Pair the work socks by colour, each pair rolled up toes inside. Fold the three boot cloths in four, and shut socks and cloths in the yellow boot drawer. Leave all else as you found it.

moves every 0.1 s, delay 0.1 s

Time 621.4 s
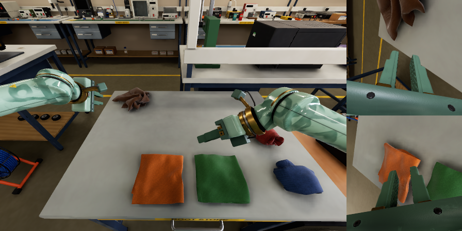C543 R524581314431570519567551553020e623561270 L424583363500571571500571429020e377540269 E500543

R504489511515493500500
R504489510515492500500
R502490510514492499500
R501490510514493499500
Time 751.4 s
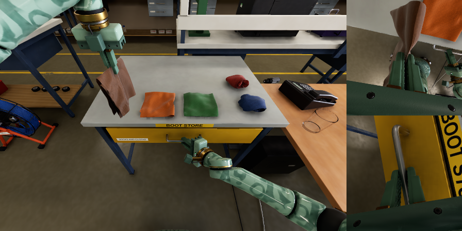C549 R513636332447542574500413549012e601601250 L453558347500600503600500500003e406526296 E500549

R500499493
R500499493
R500499493
R500499493
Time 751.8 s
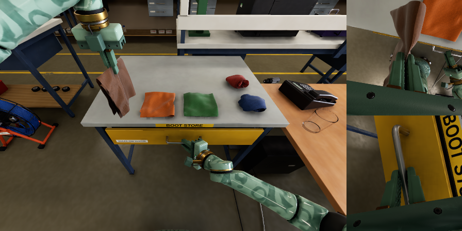C549 R513636329447542574500413549012e601602247 L453558347500600503600500500003e406526296 E500549

R500499493
R500499493
R500499493
R500499493
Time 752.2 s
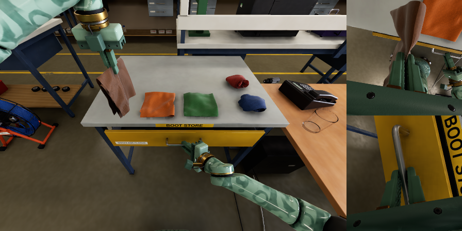C549 R513636327447542574500413549012e602602246 L453558347500600503600500500003e406526296 E500549

R500499493
R500499493
R500499493
R500499492
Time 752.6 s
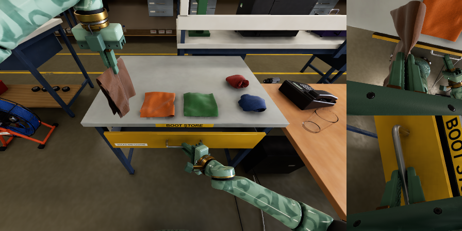C549 R513636324447542574500413549012e602603244 L453558347500600503600500500003e406526296 E500549

R500499492
R501499493
R501499494
R500498493
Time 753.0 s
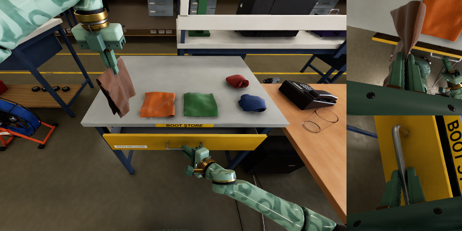C549 R513636321447542574500413549012e602603242 L453558347500600503600500500003e406526296 E500549

R500498493
R500498493
R501498493
R501498493
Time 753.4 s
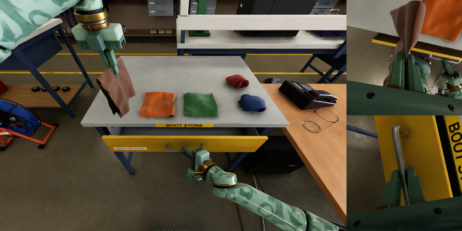C549 R513636319447542574500413550012e603603240 L453558347500600503600500500003e406526296 E500549

R501498493
R501498493
R501498493
R501498493
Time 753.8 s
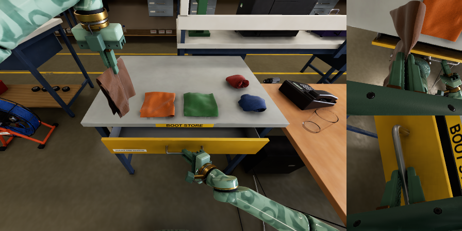C549 R513636316447542574500413550012e603603237 L453558347500600503600500500003e406526296 E500549

R501498493
R501498493
R501498493
R501498493
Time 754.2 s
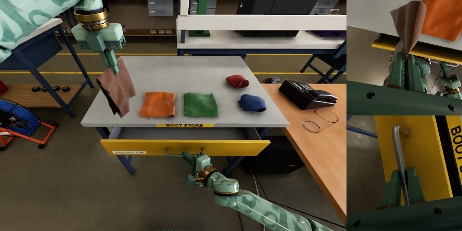C549 R513636314447542574500413550012e603603236 L453558347500600503600500500003e407526296 E500549

R501498493
R501498493
R501498493
R501498493
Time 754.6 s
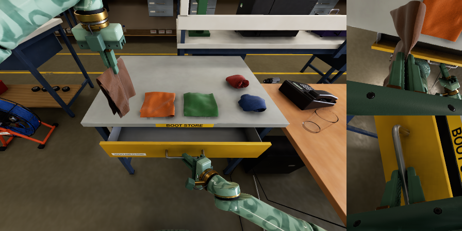C549 R513636312447542574499413550012e604603234 L453558347500600503600500500003e406526296 E500549

R501498493
R501498493
R501498493
R501498493
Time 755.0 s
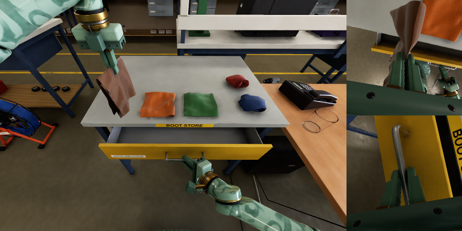C549 R513636309447542574499413550012e604603231 L453558347500600503600500500003e406526296 E500549

R501498493
R501498493
R501498493
R501498493
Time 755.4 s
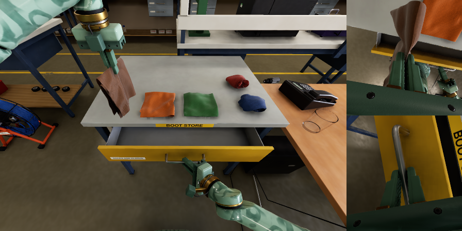C549 R513636306447542574499413550012e604603229 L453558347500600503600500500003e406526296 E500549

R501498493
R501498493
R501498493
R501498493
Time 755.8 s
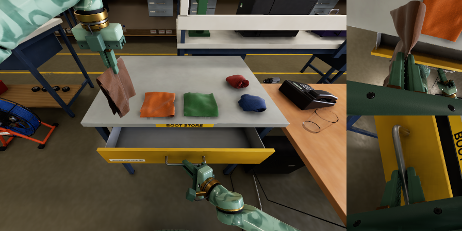C549 R513636304447542574499413550012e604603228 L453558347500600503600500500003e406526296 E500549

R501498493
R501498493
R501498493
R501498493
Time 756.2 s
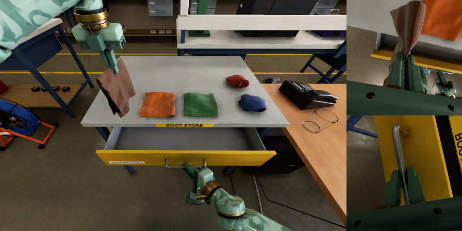C549 R513636302447542574499413550012e604603225 L453558347500600503600500500003e406526296 E500549

R501498493
R501498493
R501498493
R501498493
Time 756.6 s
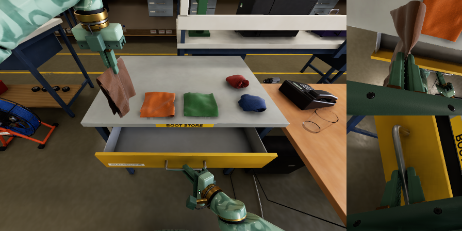C549 R513636299447542574499413550012e605603223 L453558347500600503600500500003e406526296 E500549

R501498493
R501498493
R501498493
R501498493
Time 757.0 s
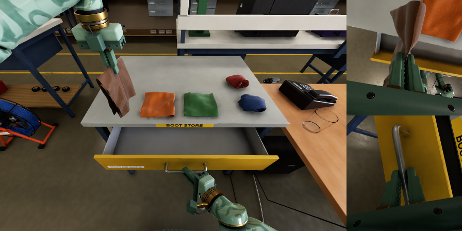C549 R513636297447542574499413550012e605603221 L453558347500600503600500500003e406526296 E500549

R501498493
R501498493
R501498493
R501498493
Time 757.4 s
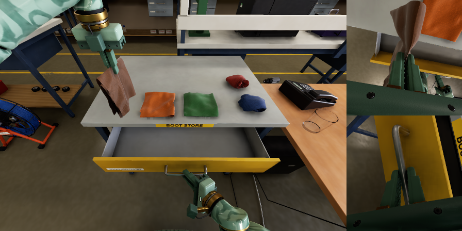C549 R513636294447542574499413550012e605602219 L453558347500600503600500500003e406526296 E500549

R501498493
R501498493
R501498493
R501498493
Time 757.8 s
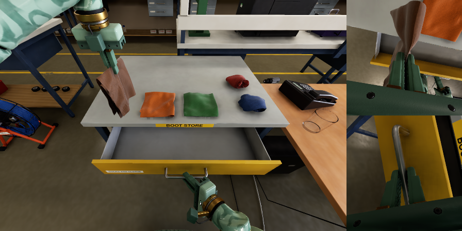C549 R513636292447542574499413550012e605602217 L453558347500600503600500500003e406526296 E500549

R501498493
R501498493
R501498493
R501498493
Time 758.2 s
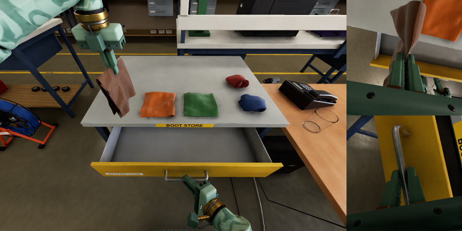C549 R513636289447542574499413550012e605601214 L453558347500600503600500500003e407526296 E500549

R501497493
R502497492
R502497492
R502497493
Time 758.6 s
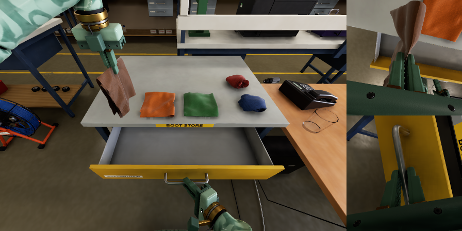C549 R513636286447543574499413550012e605601211 L453558347500600503600500500003e407526296 E500549

R501497493
R501497493
R502497493
R502497493
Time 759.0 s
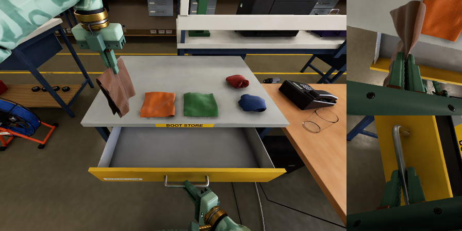C549 R513636284447543574499413550012e605600209 L453558347500600503600500500003e406526296 E500549

R502497493
R502497493
R502497493
R502497493
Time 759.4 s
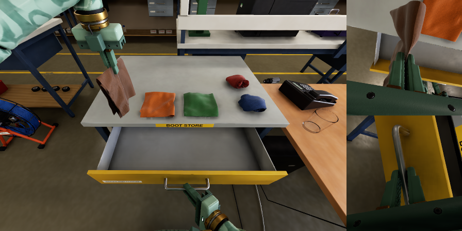C549 R513636282447543574499413550012e605599207 L453558347500600503600500500003e407526296 E500549

R502497493
R502497493
R502497493
R502497493
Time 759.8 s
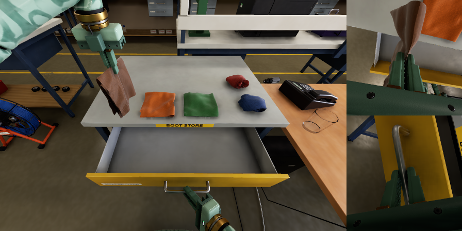C549 R513636279447543573499413550012e605599205 L453558347500600503600500500003e407526296 E500549

R502497493
R502497493
R502497493
R502497494
